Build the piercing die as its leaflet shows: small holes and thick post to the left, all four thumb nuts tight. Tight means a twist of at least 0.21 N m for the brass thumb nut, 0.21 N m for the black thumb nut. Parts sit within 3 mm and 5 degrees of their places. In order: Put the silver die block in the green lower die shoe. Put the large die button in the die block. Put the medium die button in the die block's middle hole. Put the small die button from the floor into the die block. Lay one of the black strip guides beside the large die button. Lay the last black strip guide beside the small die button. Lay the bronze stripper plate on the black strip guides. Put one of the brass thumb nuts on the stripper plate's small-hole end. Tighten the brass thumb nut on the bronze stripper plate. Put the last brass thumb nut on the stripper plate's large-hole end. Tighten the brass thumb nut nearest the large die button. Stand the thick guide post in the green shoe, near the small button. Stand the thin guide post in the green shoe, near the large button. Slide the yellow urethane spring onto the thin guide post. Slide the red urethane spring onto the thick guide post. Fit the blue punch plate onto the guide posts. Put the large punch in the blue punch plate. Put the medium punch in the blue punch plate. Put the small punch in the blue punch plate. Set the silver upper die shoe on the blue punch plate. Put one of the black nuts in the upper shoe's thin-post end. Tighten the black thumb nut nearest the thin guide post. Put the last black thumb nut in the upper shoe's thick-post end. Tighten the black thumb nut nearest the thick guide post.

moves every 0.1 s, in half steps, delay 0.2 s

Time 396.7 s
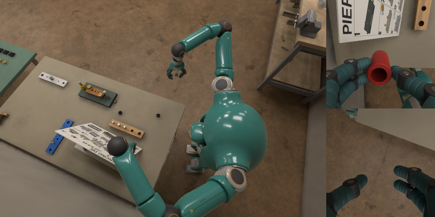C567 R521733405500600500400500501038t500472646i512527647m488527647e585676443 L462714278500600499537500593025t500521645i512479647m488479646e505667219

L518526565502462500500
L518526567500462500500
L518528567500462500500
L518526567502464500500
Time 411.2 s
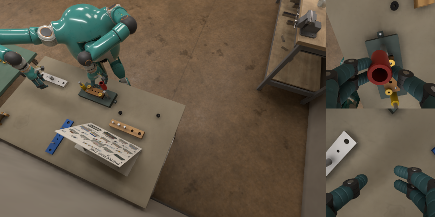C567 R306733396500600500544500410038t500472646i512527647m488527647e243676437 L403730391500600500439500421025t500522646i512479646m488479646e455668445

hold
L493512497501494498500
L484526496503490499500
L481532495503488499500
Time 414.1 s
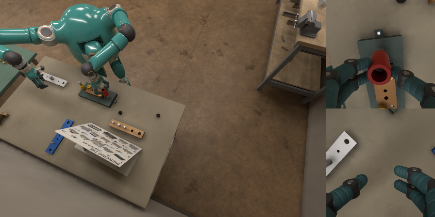C567 R306733396500600500544500410038t500472646i512527647m488527647e243676437 L399752390501600502447502415025t500521645i512479647m488479646e451677440

L500546500
L499532502
L500518500
L500510500
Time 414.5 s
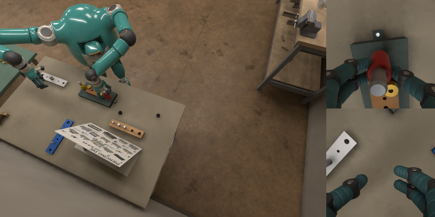C567 R306733396500600500544500410038t500472646i512527647m488527647e243676437 L399763390501600502447502415025t500521645i512479647m488479646e451684438

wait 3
Lt500495499i500504499m500504499
Lt500501500i500501500m500501500
Lt500502500i500498500m500498500
Lt500502500i500497500m500497500
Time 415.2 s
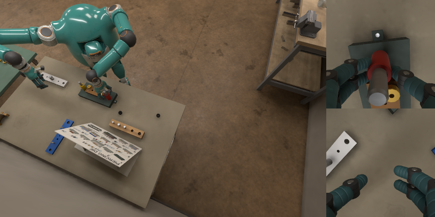C567 R306733396500600500544500410038t500472646i512527647m488527647e243676437 L399765390501600502447502415026t500522646i512479647m488479646e451685437

Lt500503500i500496500m500496500
Lt500506500i500493500m500493500
Li500495500m500495500
hold
hold
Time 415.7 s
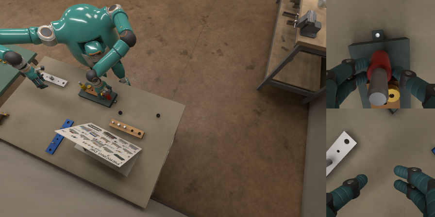C567 R306733396500600500544500410038t500472646i512527647m488527647e243676437 L399765390501600502447502415034t500526646i512475647m488475647e451685437

Lm500499500
L500496500
L500488500
L498474499
L498460499
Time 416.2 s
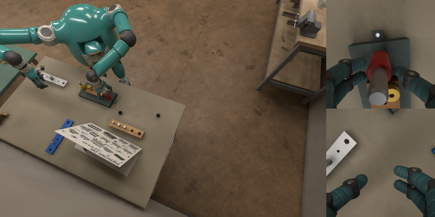C567 R306733396500600500544500410038t500472646i512527647m488527647e243676437 L399765390501600502447502415041t500530646i512471647m488471647e451685437

L500464500
L502482501
hold
L500500500
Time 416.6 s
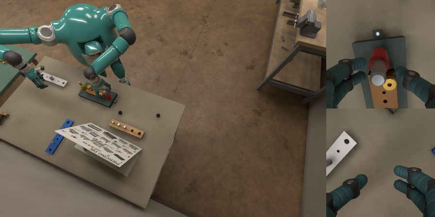C567 R306733396500600500544500410038t500472646i512527647m488527647e243676437 L399758390501600502447502415041t500530646i512471647m488471647e451681438

hold
R503504488500496500500t500492500i500508500m500508500 L502488501
R506512468500492500500t500486500i500513500m500513500 L503466503e501476509
R510522442500486500500 L514444514e514460518
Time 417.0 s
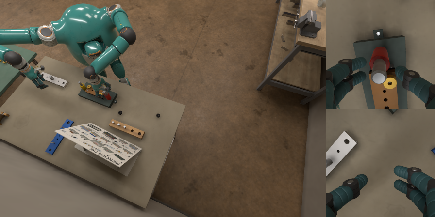C567 R306733396500600500545500410038t500472646i512527647m488527647e243676437 L399758390501600502447502415041t500530646i512471647m488471647e451681438

R515530418500478500500 L531426530
R518536404500472500500 L549426545
R520534400497472501500 L562432556
R520538400497472501500 L571450566
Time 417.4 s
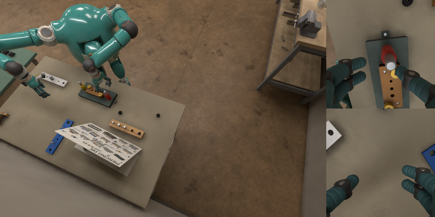C567 R309739381500600501556501417063t500459646i512539647m488539647e247682426 L404744395501600502447502415041t500530646i512471647m488471647e455674443

R520540400497472501500 L573462572
R520540400497472501500 L575472572
R520540400498472499500e556534445 L577480571502500501500e567488582
R520542400498472499500 L578486574e564492589
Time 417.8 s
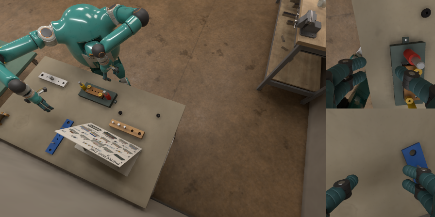C567 R313747359499600500573501431064t500458646i512540647m488540647e256692411 L419734410501600501447501415041t500530646i512471647m488471647e471666457

R519542402497472501500 L578488576e560498594
R519546402496474500500 L578494576
R518552404496474500500 L578498574
R515550418497476501500 L578498574500500500500
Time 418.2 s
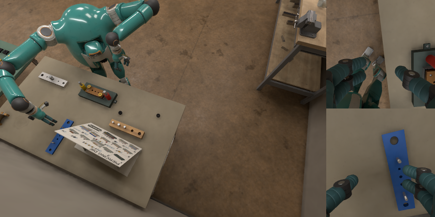C567 R317757338499600500585501448064t500458646i512540647m488540647e270700399 L437730426500600501447501415041t500530646i512471647m488471647e486665477

R511546440497484501500 L580500575
R508532464496490499500 L580504575
L578504574
R500500496497500501500 L576506575
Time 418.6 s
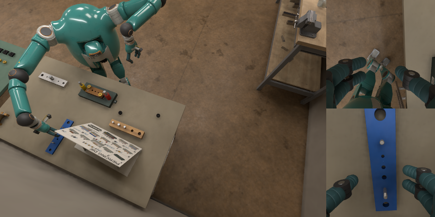C567 R320766323499600500592501460064t500458646i512540647m488540647e288707391 L452730440500600501447501415041t500530646i512471647m488471647e496669501

L576508575500500500500
R500500500 L571510566
L557508552
L534506533
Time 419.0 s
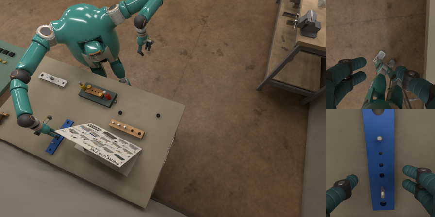C567 R320768321499600499592500462064t500458646i512540647m488540647e290708390 L471732459500600500447500415041t500530646i512471647m488471647e497675526

L515502512
hold
hold
hold
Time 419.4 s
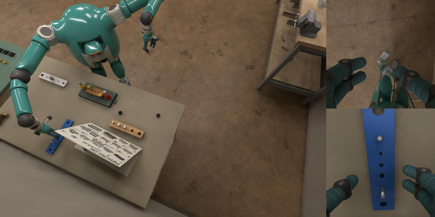C567 R320768321499600499592500462064t500458646i512540647m488540647e290708390 L477733465500600501447500415041t500530646i512471647m488471647e495678537

R500518500
R503536499
R503544499
R503542499
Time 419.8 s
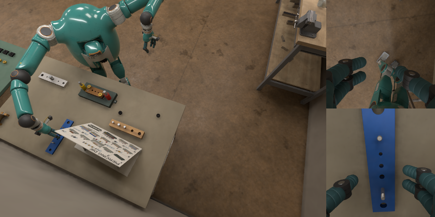C567 R320771321499600499592500462064t500458646i512540647m488540647e290709390 L477733465500600501447501415041t500530646i512471647m488471647e495678537

R500540500
R500538500
R500530500
R500520500
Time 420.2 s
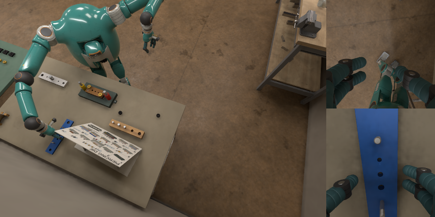C567 R321780321499600499592500462064t500458646i512540647m488540647e291713390 L477733465500600501447501415041t500530646i512471647m488471647e495678537

hold
hold
hold
Ri500501500
Rt500504500i500496500m500496500
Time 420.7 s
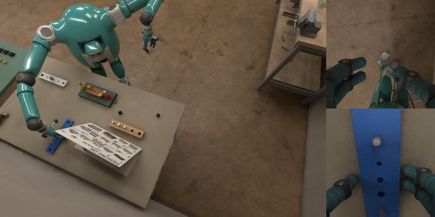C567 R321783321499600498592500462064t500458646i512540647m488540647e292716390 L477733465500600501447501415041t500530646i512471647m488471647e495678537

Rt500505500i500495500m500495500
Rt500505500
Rt500505500i500495500m500495500
Rt500505500i500495500m500495500
Rt500500499i500495500m500495500
Rt500499500i500495500m500500499
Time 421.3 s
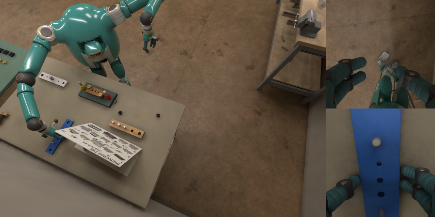C567 R321783321499600498592500462057t500463646i512537647m488536647e292716390 L477733465500600501447501415041t500530646i512471647m488471647e495678537

Rt500501500i500499500m500499500
Rt500513498i500492498m500491498
Rt500524494i500484496m500482496
Rt500531490i500477494m500476494
hold
Rt500530490i500477494m500475493
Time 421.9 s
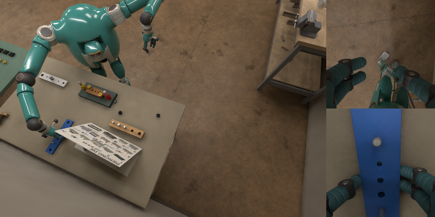C567 R321783321499600499592500462051t500465645i512533646m488533647e292716390 L477733465500600501447501415041t500530646i512471647m488471647e495678537

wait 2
R500498500
R500494500
R500490500
R500484500
R500476500
R501470503
R508460512500506500500
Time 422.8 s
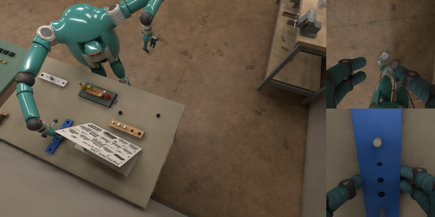C567 R321782321499600499592500462050t500466645i512533646m488533646e291715390 L477733465500600501447501415041t500530646i512471647m488471647e495678537

R520454525500516500500e473472504
R535446548500528500500e462468509
R546442568500538500500e461472513
R552438576500542500500e470472512 L499500502
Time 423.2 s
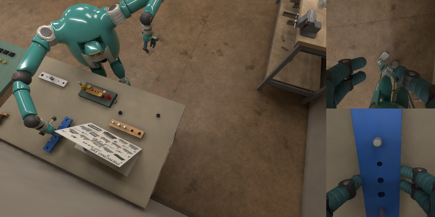C567 R323774324499600498590500457050t500466645i512533646m488533646e288711391 L477733465500600501447501415041t500530646i512471647m488471647e495678537

R555446580503544499500e479476509
R557450580503546499500e487478506
R558452581500548500500e495480502
R558454581500548500500e503482499
